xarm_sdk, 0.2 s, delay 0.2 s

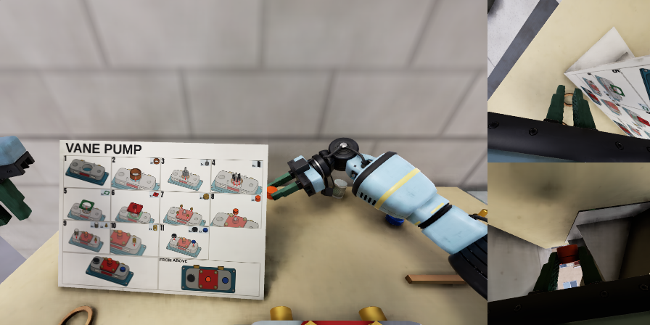R 620 -86 85, -14 87 -48, -99 -17 -1, 31. L 441 386 185, 1 0 -100, 50 -87 0, 14. Base. Camera 236 0 407, 86 0 -51, 0 -100 0
right.set_servo_cartesian([619.8, -85.8, 84.7, -179.0, 61.2, -79.6])
right.set_gripper_position(236)
left.set_servo_cartesian([441.2, 385.9, 185.4, 179.8, -0.3, 29.9])
left.set_gripper_position(107)
base.move(0.0, 0.0, 0.0)

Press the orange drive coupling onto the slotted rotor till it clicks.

right.set_servo_cartesian([558.5, -157.9, 110.2, -179.4, 61.5, -70.9])
right.set_gripper_position(0)
left.set_servo_cartesian([441.1, 386.0, 185.6, 179.9, -0.4, 29.9])
